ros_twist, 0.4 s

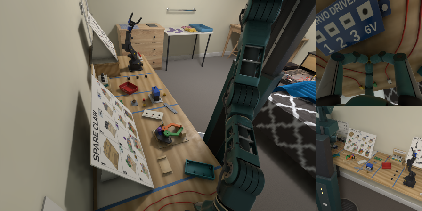R 546 362 9, 0 0 -100, -90 -43 0, 7, tips 0 -12 135, 10 6 136, -11 6 136. Base. Camera 736 353 565, -42 -65 -64, -86 51 5

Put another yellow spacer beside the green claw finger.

twist: {linear: {x: 0.000, y: 0.000, z: 0.027}, angular: {x: 0.00, y: 0.00, z: 0.00}}
gripper: {position: 0.000}
thumb: {thumb_x: 0.000, thumb_y: 0.000, thumb_z: 0.000}
index: {index_x: 0.000, index_y: 0.000, index_z: 0.000}
middle: {middle_x: 0.000, middle_y: 0.000, middle_z: 0.000}
cmd_vel: {linear: {x: 0.000, y: 0.000}, angular: {z: 0.000}}
